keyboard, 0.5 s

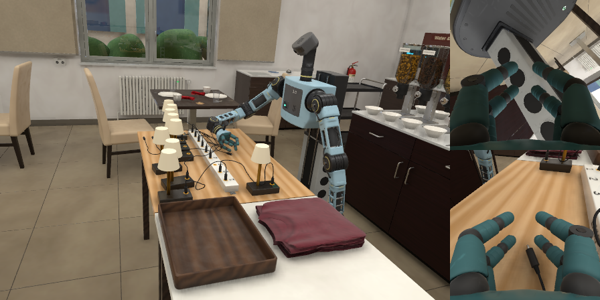R 87 613 1664, 56 33 -76, -81 0 -59, 26, tips 18 -21 131, 19 21 131, -19 21 131, -19 -21 131. L 583 992 1542, -12 63 76, -78 -53 32, 17, tips 19 17 131, 19 -17 131, -19 -16 131, -19 17 131. Base. Camera 1465, 2 36 93, 100 -7 0

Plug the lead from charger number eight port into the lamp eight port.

R> a14 w7 q1 x1
